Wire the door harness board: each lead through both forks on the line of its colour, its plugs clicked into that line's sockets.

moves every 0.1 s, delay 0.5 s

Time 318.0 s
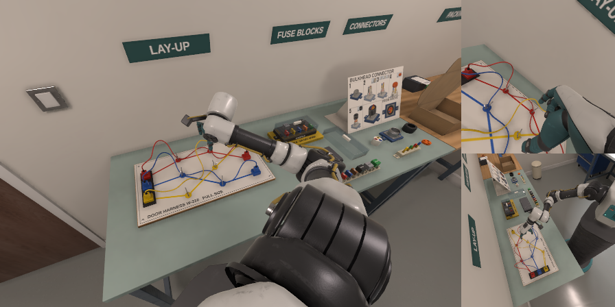C546 R474627384491600501451495587051t515501625i515591625m506543574r490540566l479539560e558604327 E448545

R500538477495493516500i501495500
R500540488498497508500t501503499i501495500
R498536496
R498529498i500498500
R499516499t500503500
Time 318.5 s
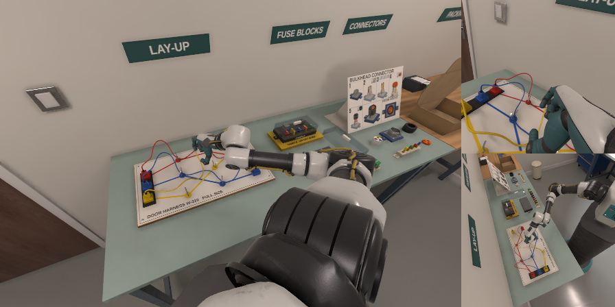C546 R467643374453588491445478580025t516518608i517572608m506543574r490540566l479539560e572598321 E448545

hold
R499500500500500500500t499500500i500499500
Rt500501500i500497499m500500499r500500499l500500499
R499498499i500499500m500500501r499500500l499500500
R498499498499500500500r499500500
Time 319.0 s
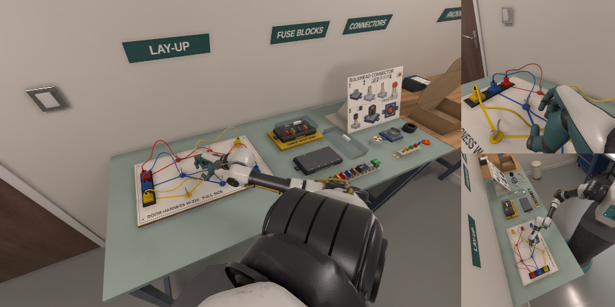C546 R466660370444582487444475579017t517523606i518567608m506543574r490540566l479539560e570614308 E448545

R496503498497502500500t500502500m500500501r500500501
R492510497496503501500l501500500
R487516495
R485519494
R488514495
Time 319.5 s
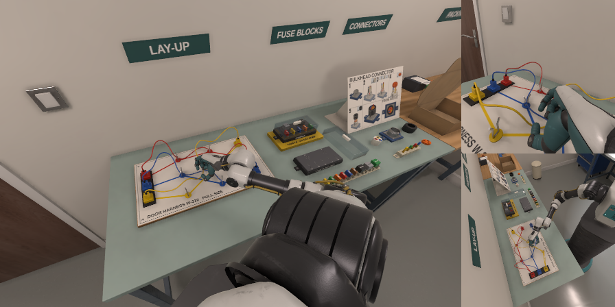C546 R466661370444582487444475579013t517526606i517565608m506543574r490540566l478539559e569615307 E448545

R494507497
hold
hold
R499499500
hold
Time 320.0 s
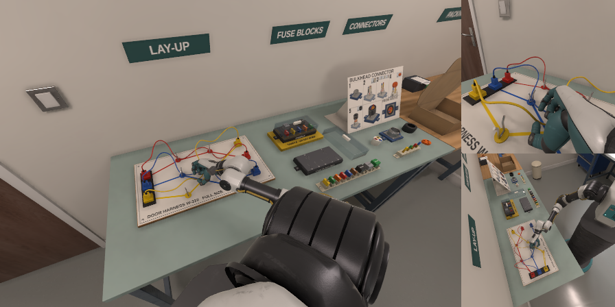C546 R462668368443581485446477581012t517528606i518566608m506543574r490540566l479539560e562623303 E448545

Rt500503500i500496500
Rt500505500i500495500
Ri501495500
Ri501494500
Ri501495500
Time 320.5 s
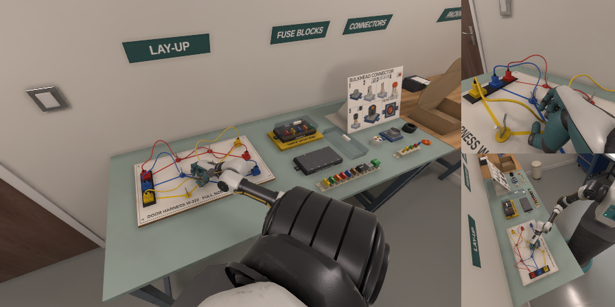C546 R461669368443581485446477581012t517528606i518566608m506543574r490540566l479539560e560626301 E448545

Rt500502500i500494500
Rt500503500i500494500
Rt501503500i501494499
Rt501503500i501494499
Rt500503500i501495498
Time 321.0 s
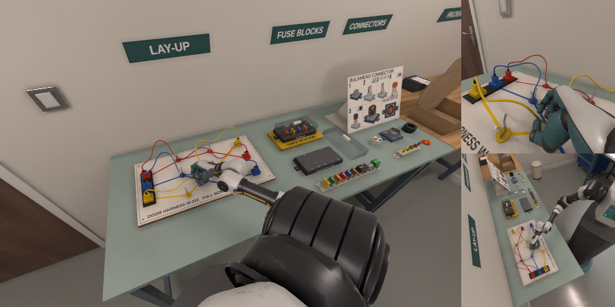C546 R461669368443581485446477581003t517533606i518559608m506543574r490540566l479539560e560626301 E448545

Rt500504500i501495498
Rt500505500
Rt500501499i500498498
Rt500504497i500495496m500500499r500500498l500500499
Rt500507495i501492494m500500497r500500497l500500497
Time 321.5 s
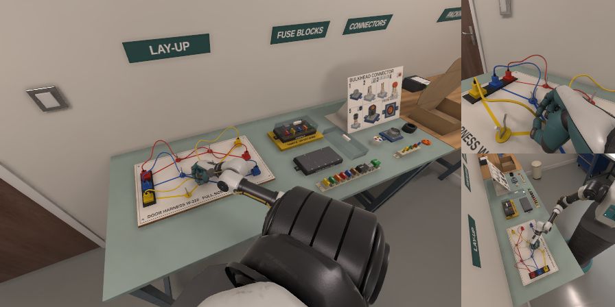C546 R461669368443581485446477581000t518536607i519552609m506543574r490540566l479539560e560626301 E448545

Rt501508496i502491495r500500497l501500497
Rm500500497r500500497
Rm500500497r500500497l501501498
Rm500500497r500500497l501500498
Rm500500497r500500497l500500498
Rm500500497r500500497l500500498
